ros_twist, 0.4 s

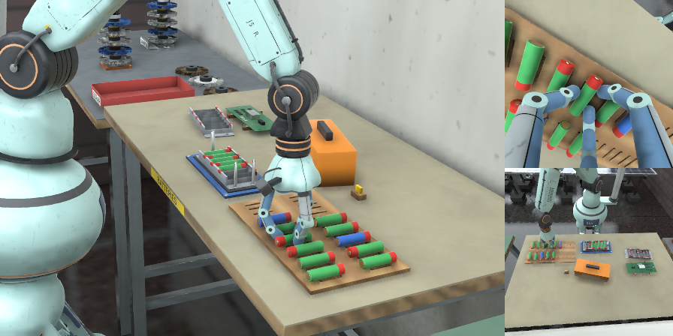R 343 -327 25, 0 -7 -100, -1 100 -7, 27, tips 0 -22 147, 19 11 147, -18 11 147. Base. Camera -205 -1324 629, 39 83 -39, 91 -42 2

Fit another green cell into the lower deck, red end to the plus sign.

twist: {linear: {x: -0.001, y: 0.004, z: 0.000}, angular: {x: 0.00, y: 0.00, z: 0.00}}
gripper: {position: 0.005}
thumb: {thumb_x: 0.000, thumb_y: -0.008, thumb_z: -0.002}
index: {index_x: -0.016, index_y: -0.008, index_z: -0.002}
middle: {middle_x: 0.014, middle_y: -0.008, middle_z: -0.002}
cmd_vel: {linear: {x: 0.000, y: 0.000}, angular: {z: 0.000}}
